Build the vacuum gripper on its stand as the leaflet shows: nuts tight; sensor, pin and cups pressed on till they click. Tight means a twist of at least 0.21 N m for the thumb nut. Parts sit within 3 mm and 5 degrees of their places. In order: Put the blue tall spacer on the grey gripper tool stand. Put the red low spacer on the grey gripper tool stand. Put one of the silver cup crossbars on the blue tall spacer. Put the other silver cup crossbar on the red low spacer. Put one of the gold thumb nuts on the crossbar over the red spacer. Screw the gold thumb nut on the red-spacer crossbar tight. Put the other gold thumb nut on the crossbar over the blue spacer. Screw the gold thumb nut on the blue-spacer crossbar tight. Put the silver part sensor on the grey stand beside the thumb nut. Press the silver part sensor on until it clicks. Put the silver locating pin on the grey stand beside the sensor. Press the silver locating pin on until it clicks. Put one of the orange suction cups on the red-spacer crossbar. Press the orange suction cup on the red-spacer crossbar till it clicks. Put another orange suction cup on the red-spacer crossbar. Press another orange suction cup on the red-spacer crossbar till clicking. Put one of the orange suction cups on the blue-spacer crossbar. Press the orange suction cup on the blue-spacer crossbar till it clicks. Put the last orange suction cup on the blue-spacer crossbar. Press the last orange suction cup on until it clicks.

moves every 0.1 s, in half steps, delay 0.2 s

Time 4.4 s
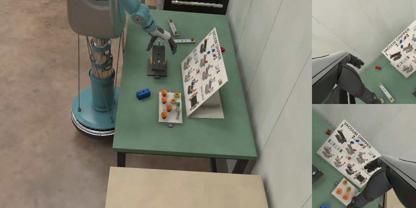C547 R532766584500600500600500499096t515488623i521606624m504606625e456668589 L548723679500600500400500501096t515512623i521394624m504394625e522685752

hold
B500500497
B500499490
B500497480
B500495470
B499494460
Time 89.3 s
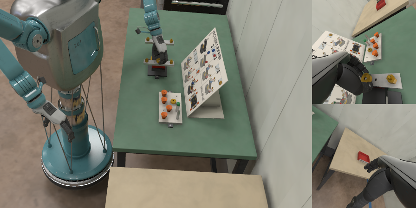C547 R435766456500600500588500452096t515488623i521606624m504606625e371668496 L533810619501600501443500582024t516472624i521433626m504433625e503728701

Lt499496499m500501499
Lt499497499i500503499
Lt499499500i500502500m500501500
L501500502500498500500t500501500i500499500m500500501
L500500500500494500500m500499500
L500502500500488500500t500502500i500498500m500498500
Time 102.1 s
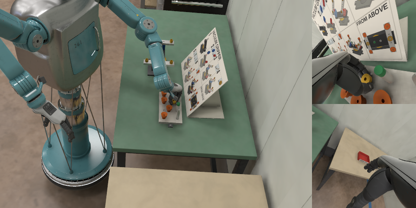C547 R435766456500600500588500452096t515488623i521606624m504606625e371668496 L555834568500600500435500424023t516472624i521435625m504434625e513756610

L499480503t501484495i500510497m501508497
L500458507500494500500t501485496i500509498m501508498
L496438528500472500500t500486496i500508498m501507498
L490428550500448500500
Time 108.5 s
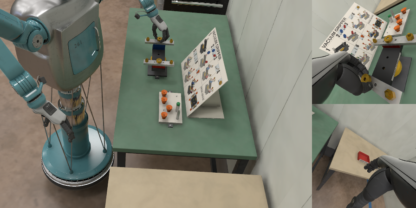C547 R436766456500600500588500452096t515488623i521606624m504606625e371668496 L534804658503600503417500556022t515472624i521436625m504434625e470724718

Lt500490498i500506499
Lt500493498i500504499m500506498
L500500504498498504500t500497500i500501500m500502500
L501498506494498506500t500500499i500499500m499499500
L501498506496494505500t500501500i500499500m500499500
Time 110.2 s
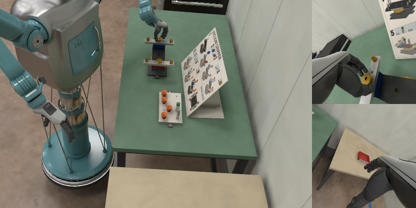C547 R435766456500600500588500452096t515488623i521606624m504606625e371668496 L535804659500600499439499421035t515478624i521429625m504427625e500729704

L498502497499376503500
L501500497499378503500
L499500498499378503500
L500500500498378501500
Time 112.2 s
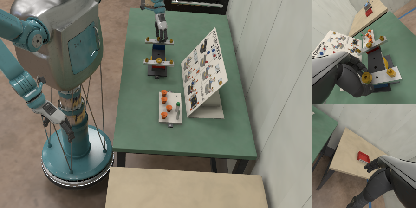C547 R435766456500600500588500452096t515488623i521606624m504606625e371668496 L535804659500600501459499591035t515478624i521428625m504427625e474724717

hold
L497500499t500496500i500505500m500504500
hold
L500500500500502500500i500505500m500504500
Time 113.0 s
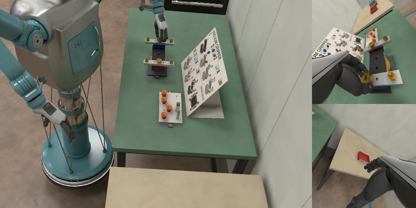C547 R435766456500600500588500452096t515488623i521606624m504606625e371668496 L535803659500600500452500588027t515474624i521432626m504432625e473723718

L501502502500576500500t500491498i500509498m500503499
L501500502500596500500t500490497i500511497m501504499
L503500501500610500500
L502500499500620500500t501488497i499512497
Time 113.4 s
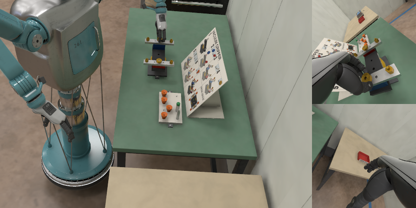C547 R435766456500600500588500452096t515488623i521606624m504606625e371668496 L534804659500600500481500598023t515471624i521433625m504433625e478725716

L502500499500622500500m500505499
L502500499502622499500i499510497m500504499
L502502499502622499500t501489497m500503499e576506439
L502502499503622501500t500491498i500508498m500501499
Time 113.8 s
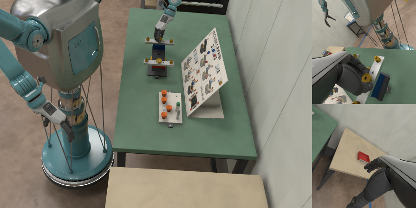C547 R435766456500600500588500452096t515488623i521606624m504606625e371668496 L535804659500600499560501580023t515472624i521434625m504434625e496729707

L502500499503622501500t500492499i500506499m500501500
L502500499502622499500t500493499m500501500
L502502499501622497500i500506499m500501500
L501502497501624497500t499495499i500505499e519494477
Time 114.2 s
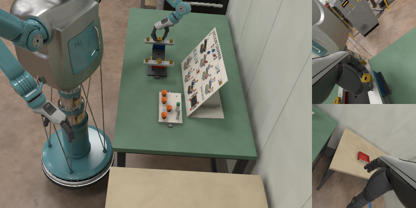C547 R435766456500600500588500452096t515488623i521606624m504606625e371668496 L535804659500600499600501504023t516472624i521434625m504434625e509730695

L499502498502624499500t499497499i500504499m500499500
L499502498502622499500t499498499i499503499
L499502498500622500500t499499499i499502499
L499502498500622500500
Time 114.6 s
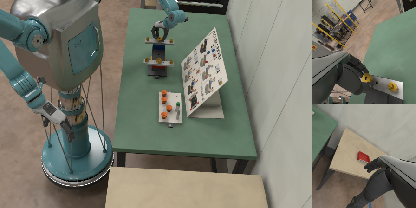C547 R435766456500600500588500452096t515488623i521606624m504606625e371668496 L535804659500600499573500432024t516472624i522434626m504434625e513729691

L499502498499622498500t499495499i500504499m500501500
L497502499499622498500t500490498i500507498m500503499
L496502498497622499500t500486497i500509498m500504499
L496502500498622501500
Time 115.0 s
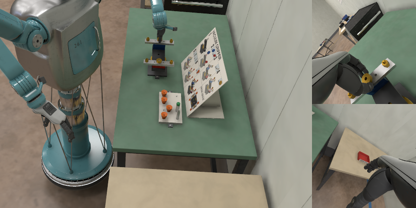C547 R435766456500600500588500452096t515488623i521606624m504606625e371668496 L535804658499600500494500400025t515474624i521434625m504433625e509729696

L496500500499622498500t500488497
Re500500500 L496500500499622498500t499490498i499508498e366498572
L497502502497622499500t499492498i499507498m500502499
L497502502497614499500t499494499i500506499m500501500
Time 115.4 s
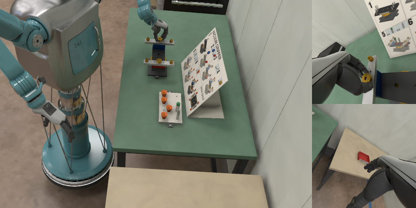C547 R435766456500600500588500452096t515488623i521606624m504606625e371668496 L535804658499600500419499442023t516472624i522434625m504434625e491729710

L495500503497596499500t499495499i500505499
L498500504497582499500t499497499i500505499e471470506
L499500503497568499500t499498500i499504499m501501500
L499500503497540499500t499499500
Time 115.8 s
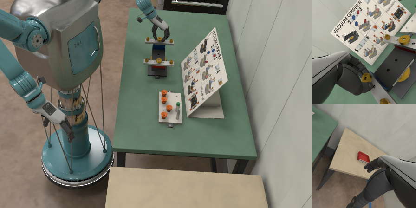C547 R435766456500600500588500452096t515488623i521606624m504606625e371668496 L534804658499600501404499529023t515471624i522433626m504433625e471726718

L501500502i500503499
Lm500501499
Lt500499499
Lt500499500i500502500
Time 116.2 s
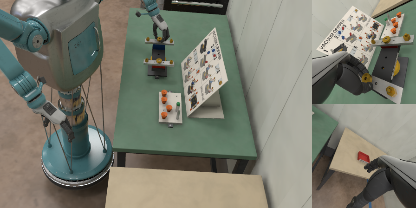C547 R435766456500600500588500452096t515488623i521606624m504606625e371669496 L534804658500600500418500558025t515473624i521433626m504433626e471721718

Lt500499500i500501500m500500501
L498500501500498500500t500501500i500499500
L498500501500494500500i500499500m500498500
L498502501500482500500t500502500i500498500m500498500
L500502500500456500500t500503500i500498500m500497500
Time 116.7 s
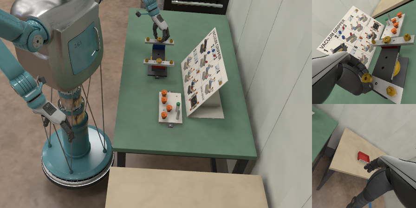C547 R435766456500600500588500452096t515488623i521606624m504606625e371669496 L535804658500600500418500557026t515473624i522433626m504433626e470721718

L499500498500434500500t500505500i499495500m500496500
L502498499500418500500i499496499
L503500498500400500500
L502500496500386500500i500500499
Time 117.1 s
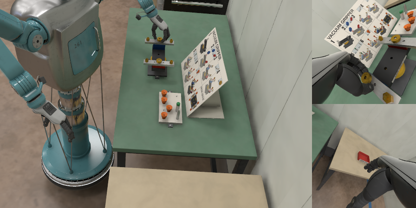C547 R435766456500600500588500452096t515488623i521606624m504606625e371669496 L534804659499600500405499531032t515476624i522429626m504429626e470725718

L502498496502380499500i500501500
L502500499502378499500
L502500499502378499500e621496418
L502500499501378502500
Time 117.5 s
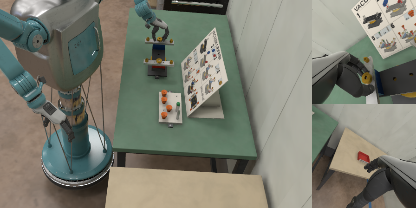C547 R435766456500600500588500452096t515488623i521606624m504606625e371669496 L535804658500600499411499455037t515479624i521427625m504427626e488729712

L503498501501378502500
L499502498500378504500
L499502498499378503500
L499502498499378503500e524502470
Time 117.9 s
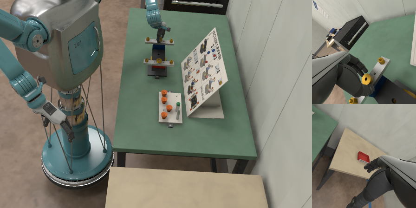C547 R435766456500600500588500452096t515488623i521606624m504606625e371668496 L535804659501600499478500402036t515479624i521428625m504427626e508729697

L499500498499378503500
L499500498500380500500
L498500501500380500500
L499500503500380500500
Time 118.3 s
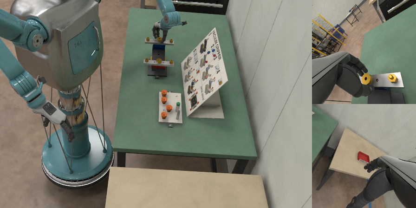C547 R435766456500600500588500452096t515488623i521606624m504606625e371668496 L535804659500600500553500415036t515479624i521428625m504427626e513729690

L501500502500380500500
L501500502500380500500
L498500501497380499500
L498500501499380498500
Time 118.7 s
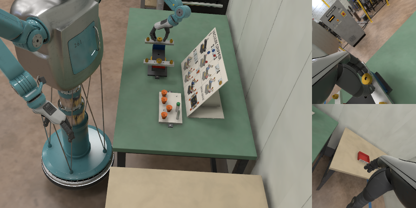C547 R435766456500600500588500452096t515488623i521606624m504606625e371668496 L535804659500600501600500498036t515479624i521428625m504427626e510730695

L497500502500380500500
L497500502500380500500
Re501500502 L497500499499380498500e406490557
L497500499499382498500
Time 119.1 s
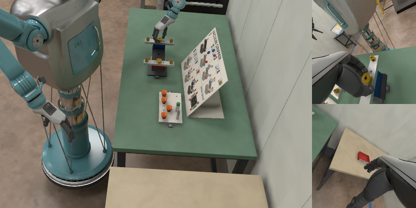C547 R435766456500600500588500452096t515488623i521606624m504606625e371668496 L535804659500600501565499576036t515479624i521428625m504427626e497729706

L496500498496392498500
L497500499499404498500
L498500497499428498500e455482515
L498498497499464498500
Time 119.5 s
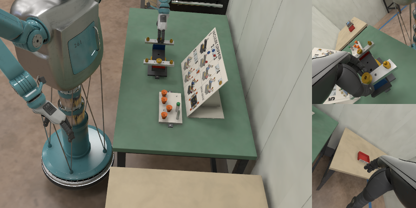C547 R435766456500600500588500452096t515488623i521606624m504606625e371668496 L535804659499600501494499600036t515479624i521428625m504427626e479726716

L499498498499490498500
hold
hold
Lt500495500i500504500m500506499
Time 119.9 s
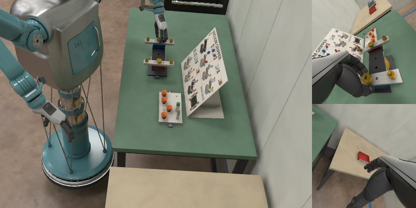C547 R435766456500600500588500452096t515488623i521606624m504606625e371668496 L535804659500600500454500589036t515479624i521428625m504427626e473724718

hold
Li500504500
L500502500500502500500t500501500i500499500m500499500
L500502500500506500500t501494499i500504499m500501500
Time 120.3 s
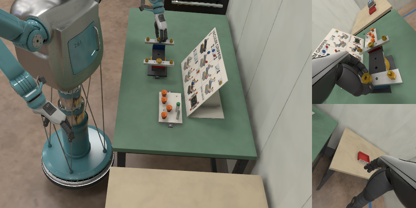C547 R435766456500600500588500452096t515488623i521606624m504606625e371668496 L535804659500600500454500589030t515476624i521431625m504431625e473724718

L500500500500518500500t502485496i500510498m500505499
L500500500500550500500t503474491i499517495m500509497
L500500500500580500500t502478492
L502500499500602500500t501482494i499514496
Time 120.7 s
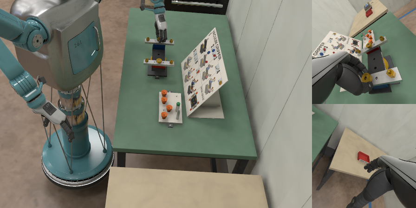C547 R435766456500600500588500452096t515488623i521606624m504606625e371668496 L535804659500600500459500591024t516471624i521433625m504433625e474724717

L502500499500614500500t500483495i500513496m501507498
L502500499500620500500t500484496i500512497
L502500499503622501500t500486496i500510498m501505499
L502500499503622501500t500488497i499508498m500504499
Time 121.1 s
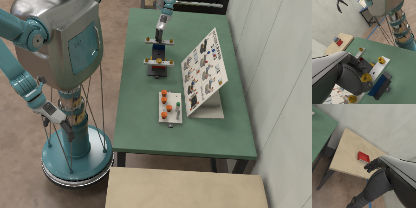C547 R435766456500600500588500452096t515488623i521606624m504606625e371668496 L535804659501600499537500593022t516471624i521434625m504434625e488727712

L502500499502622499500t500490497i499506498m500503499e575508438
L502500499502622499500t499493498i499504499m500502499
L502500499502622499500t499495499i500503500m500501500
L501502497502622499500t499496499i500503499e539498456
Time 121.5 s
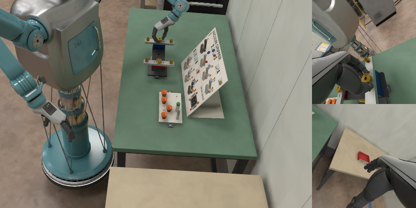C547 R435766456500600500588500452096t515488623i521606624m504606625e371668496 L535804659500600499595500530023t516472624i521434625m504434625e504730700

L501502497502622499500t499494499
L499500498502622499500t499495499
L499500498502622499500
L499502498502622499500t499493498i500504499
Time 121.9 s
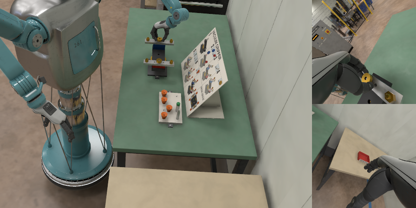C547 R435766456500600500588500452096t515488623i521606624m504606625e371668496 L535804659500600499584500446024t516472624i521433625m504434625e512729691

L499502498501622497500m501502499
L499500498499622498500t498492498i500505499m501503499e478492527
L497500499499622498500t498491498i499506499
L497502499499622498500t499490498i499507499m500504499
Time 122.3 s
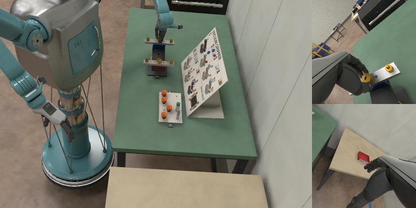C547 R435766456500600500588500452096t515488623i521606624m504606625e371668496 L535804658500600500511500401024t516472624i521434625m504434625e512729692

L497502499499622498500
L497502499499624498500t499491498i500506499m500503499
L496502500497624499500t499492498i500504499
L496500500497622499500t499494499i500503499m500502499
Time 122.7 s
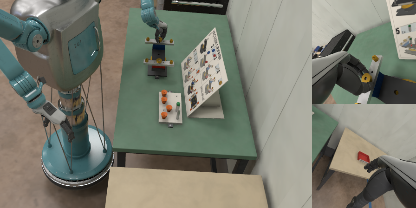C547 R435766456500600500588500452096t515488623i521606624m504606625e371668496 L535804658499600500430500428023t515472624i521434625m504435625e501729703

L496502500499622498500t499496499i500502499m500501499e374492553
L497502502499612498500t499497499
L497500502497594499500
L497500502497582499500t499495499i499505499m501503500
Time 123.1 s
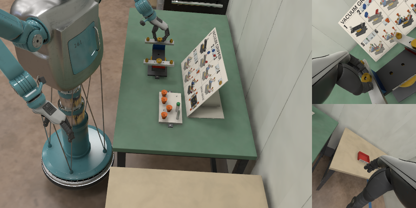C547 R435766456500600500588500452096t515488623i521606624m504606625e371668496 L535804658499600501400499497024t515472624i521433625m504434625e476729717

L498500501497564499500t499491498i499508498m501505499
L501500502498534497500t500488497i499510498m501506499
Lt500489497i500509498
Lt500490498i500507499m500504499
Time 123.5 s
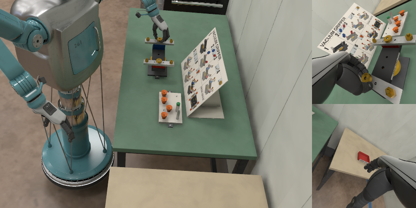C547 R435766456500600500588500452096t515488623i521606624m504606625e371668496 L534804658499600501417499556023t515471624i521433625m504434625e471722718

L500500500t500492498i500506498
Lt500496499i499503499m500502499
Lt500499500i499500500m500501500
L500500500498496501500t500501500i500499500m500499500
L500500500498490501500t500501500i500499500m500498500
L498502501501476502500t500502500i500498500m500497500e492522502
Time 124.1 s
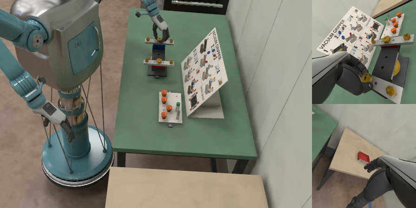C547 R435766456500600500588500452096t515488623i521606624m504606625e371668496 L535804658501600500418500558024t515472624i521433625m504434625e471721718

L498502501501450502500t500502500i500497500m500497500
L499500498500428500500t500504500i500495500m500495500
L501498497500412500500t500504500m500497500
L503498498500396500500
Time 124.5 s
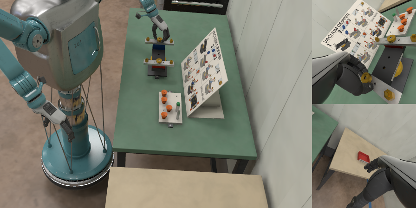C547 R435766456500600500588500452096t515488623i521606624m504606625e371668496 L534805659499600500409499541029t515474624i521430626m504431626e470725719

L503500498502384499500t500502500i499500500
L503500498502380499500i500501500
L502500499502380499500i500501500
L502500499503380501500e613494420
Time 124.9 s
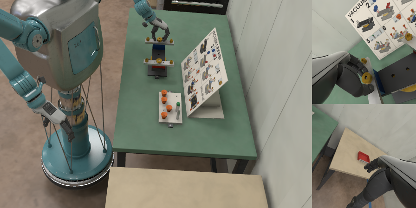C547 R435766456500600500588500452096t515488623i521606624m504606625e371668496 L535804658499600499405499470036t515478624i521427625m504428626e483729714

L499502498501380502500
L501500497501380502500
L499502498499380503500e549498446
L499500498499378503500
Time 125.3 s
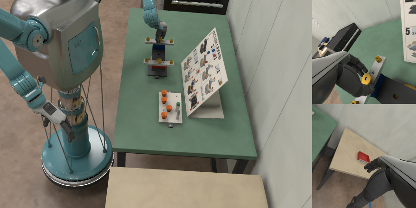C547 R435766456500600500588500452096t515488623i521606624m504606625e371668496 L535804659501600499462500408036t515478624i521428625m504428626e506729699

L500500500499378503500
L499502498499380503500
L500502500498380501500
L498500501500380500500
